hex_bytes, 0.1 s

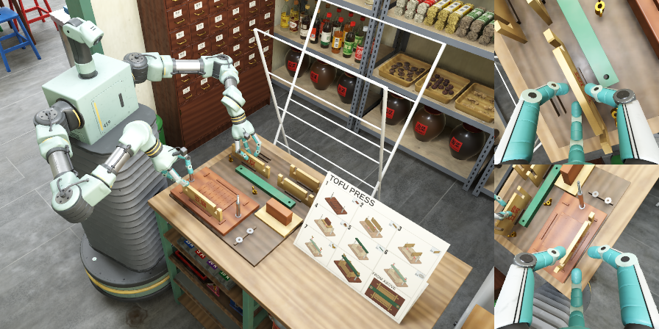R -210 1038 1012, 53 85 3, -57 38 -72, 39, tips 0 -28 147, 24 14 146, -24 14 147. L 19 1172 1279, 29 91 -29, -70 -1 -72, 29, tips 0 23 146, 20 -11 146, -19 -11 146. Base. Camera 1243, 0 69 72, 100 -1 0

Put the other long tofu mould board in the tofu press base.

800800800800800800B8A8008008008008008008008008007FE800806800800800D8F8007DC7F47BE8287DD84682C7DE800800800
